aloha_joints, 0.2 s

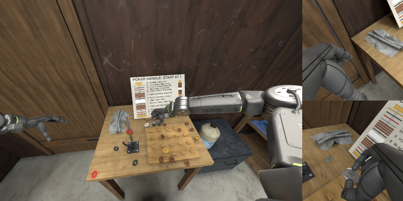R joints 103 54 -119 116 69 -30 60, 495 -114 168, -12 33 -94, 93 37 1, 11, tips 14 22 90, 14 55 92, 5 38 53, -8 35 48, -18 34 43. L joints 111 78 -121 94 118 -43 -6, 521 370 202, -9 -33 -94, -97 26 0, 81, tips 13 10 103, 18 -89 104, 3 -90 105, -11 -90 102, -24 -88 86. Torso joints 719. Base. Camera 138 -17 621, 76 -16 -62, -21 -98 0
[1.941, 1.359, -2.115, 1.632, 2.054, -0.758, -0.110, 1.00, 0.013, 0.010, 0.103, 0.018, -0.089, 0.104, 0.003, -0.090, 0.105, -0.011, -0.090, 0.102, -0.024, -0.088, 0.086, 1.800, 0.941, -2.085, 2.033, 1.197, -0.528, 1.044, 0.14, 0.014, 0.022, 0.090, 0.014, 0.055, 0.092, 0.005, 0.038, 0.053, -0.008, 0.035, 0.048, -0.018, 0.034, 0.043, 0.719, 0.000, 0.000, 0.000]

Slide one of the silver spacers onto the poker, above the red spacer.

[1.941, 1.359, -2.114, 1.631, 2.054, -0.758, -0.110, 1.00, 0.013, 0.010, 0.103, 0.018, -0.089, 0.104, 0.003, -0.090, 0.105, -0.011, -0.090, 0.102, -0.024, -0.088, 0.086, 1.855, 0.865, -1.940, 2.194, 1.006, -0.833, 1.549, 0.00, 0.014, 0.026, 0.089, 0.015, 0.048, 0.089, 0.005, 0.038, 0.053, -0.008, 0.035, 0.048, -0.018, 0.034, 0.044, 0.719, 0.000, 0.000, 0.000]
